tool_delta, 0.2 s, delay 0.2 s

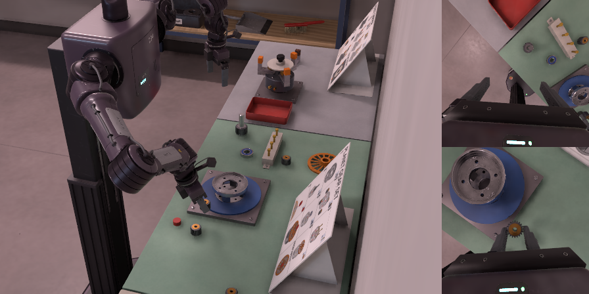R -77 1217 1385, 31 94 14, 40 0 -92, 34. L -29 1037 1897, 0 100 0, 45 0 -89, 110. Base. Camera 1289, -1 58 81, 100 2 0

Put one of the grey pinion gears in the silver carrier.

R525437523503500492490 L500500500 B500500500
